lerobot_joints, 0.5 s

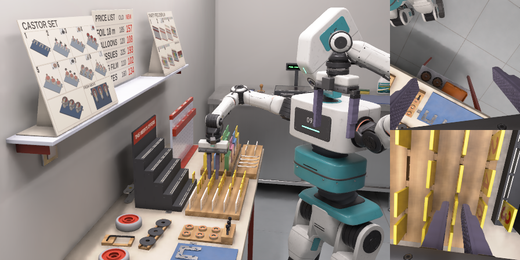R joints 111 78 -122 118 -91 78 -12, 370 -372 57, 0 0 -100, 78 -63 0, 22. L joints 163 50 -122 94 -44 115 -138, 330 300 444, 0 0 -100, 0 100 0, 128. Torso joints 385. Base. Camera 1277 1258 807, -43 -86 -27, -89 45 -1
{"right_j1.pos": 111.2, "right_j2.pos": 78.1, "right_j3.pos": -122.1, "right_j4.pos": 117.9, "right_j5.pos": -91.3, "right_j6.pos": 77.9, "right_j7.pos": -12.1, "right_grip.pos": 17, "left_j1.pos": 163.3, "left_j2.pos": 49.5, "left_j3.pos": -121.9, "left_j4.pos": 93.9, "left_j5.pos": -43.9, "left_j6.pos": 115.0, "left_j7.pos": -138.3, "left_grip.pos": 100, "t1.pos": 385.3, "forward.pos": 0.0, "left.pos": 0.0, "turn_left.pos": 0.0}

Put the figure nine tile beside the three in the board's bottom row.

{"right_j1.pos": 111.3, "right_j2.pos": 78.1, "right_j3.pos": -122.1, "right_j4.pos": 118.0, "right_j5.pos": -91.2, "right_j6.pos": 78.1, "right_j7.pos": -12.2, "right_grip.pos": 1, "left_j1.pos": 163.3, "left_j2.pos": 49.5, "left_j3.pos": -121.8, "left_j4.pos": 93.9, "left_j5.pos": -43.9, "left_j6.pos": 115.0, "left_j7.pos": -138.3, "left_grip.pos": 100, "t1.pos": 385.3, "forward.pos": 0.0, "left.pos": -0.1, "turn_left.pos": 0.0}
